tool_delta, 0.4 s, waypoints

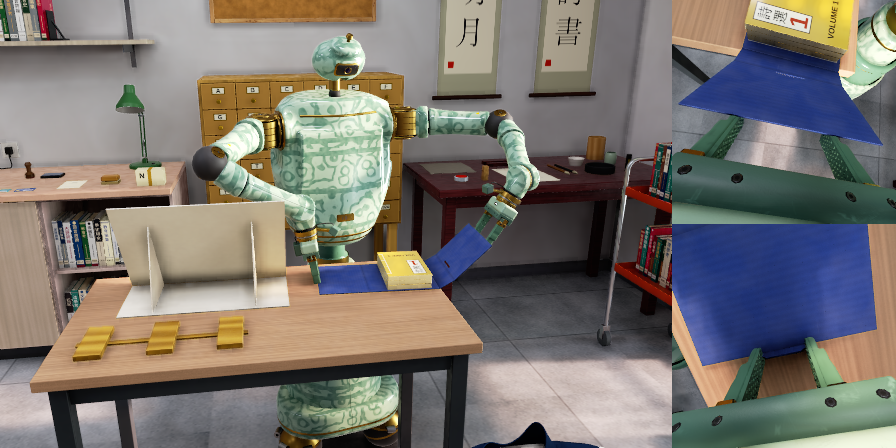R -68 657 1567, 18 98 2, 8 1 -100, 49. L 426 559 1609, -52 85 -4, -9 0 100, 91. Base. Camera 672, 0 30 95, 100 1 0

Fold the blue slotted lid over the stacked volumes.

R500500500500500500498 L585500501500489501500 B500500500
